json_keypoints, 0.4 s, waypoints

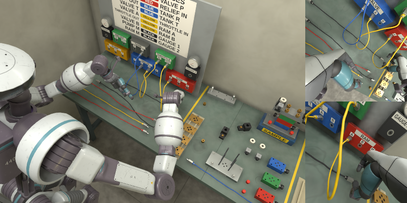R 751 -299 842, 4 0 -100, 100 5 4, 22, tips 24 26 134, 26 83 135, 8 54 92. L 575 -86 967, -16 -90 -40, -39 -32 86, 17, tips 21 -32 153, 23 -86 156, 8 -54 93. Base. Camera -68 -651 2067, 50 32 -80, 56 -83 2
{"right": {"points": [746.1, -298.1, 962.1, 730.1, -299.5, 841.4, 771.7, -297.6, 843.0], "thumb": [23.8, 26.2, 133.9], "index": [25.6, 82.7, 135.3], "middle": [8.4, 53.9, 91.9]}, "left": {"points": [593.5, 22.2, 1015.6, 567.5, -91.8, 983.1, 582.1, -79.9, 951.0], "thumb": [21.1, -32.2, 153.2], "index": [23.2, -85.6, 155.6], "middle": [8.4, -53.9, 93.1]}, "base": [0.0, 0.0, 0.000]}

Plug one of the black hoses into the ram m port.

{"right": {"points": [742.4, -297.7, 953.4, 729.8, -299.0, 832.7, 766.1, -296.4, 834.4], "thumb": [24.4, 31.9, 132.7], "index": [26.1, 80.5, 134.5], "middle": [8.5, 53.9, 91.6]}, "left": {"points": [593.3, 22.7, 1015.5, 567.3, -91.3, 982.9, 581.8, -79.5, 951.0], "thumb": [21.0, -32.3, 153.2], "index": [23.1, -85.4, 155.6], "middle": [8.4, -54.0, 93.3]}, "base": [-0.1, 0.0, 0.000]}
